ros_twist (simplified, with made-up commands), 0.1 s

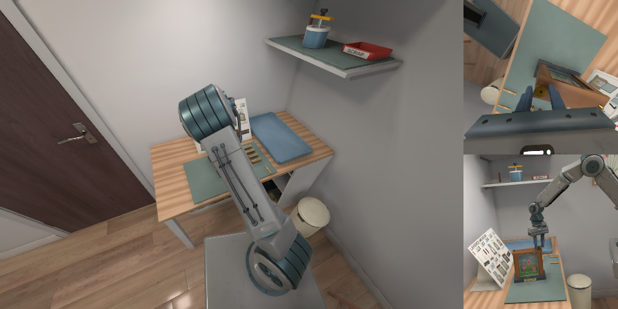R 565 105 211, 0 0 -100, 70 71 0, 33. Camera 2 139 810, 66 -9 -74, -14 -99 0

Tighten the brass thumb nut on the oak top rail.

twist: {linear: {x: 0.004, y: 0.007, z: 0.000}, angular: {x: 0.01, y: 0.00, z: 0.07}}
gripper: {position: 0.033}
